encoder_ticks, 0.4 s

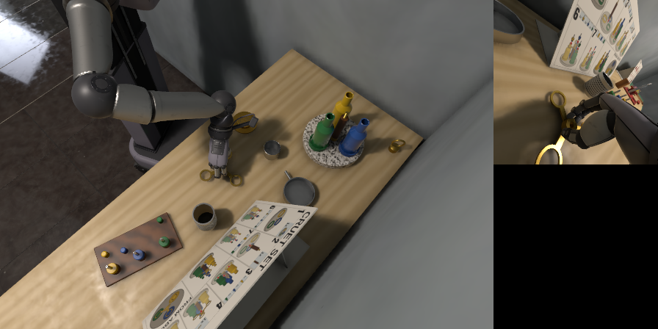R joints 82 65 65 106 47 85 -44, 432 -339 24, 1 0 -100, 14 -99 0, 15, tips 12 26 104, 19 51 105, 5 55 105, -8 35 48. Torso joints 832. Base. Camera 617 -675 873, -13 39 -91, 94 33 0
2977,2787,2790,3252,2585,3017,1550,15,12,26,104,19,51,105,5,55,105,-8,35,48,832,0,0,2048

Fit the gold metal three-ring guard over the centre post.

3078,2904,2817,3389,2562,3034,1347,0,13,39,100,18,43,103,5,51,103,-8,36,47,833,0,0,2048
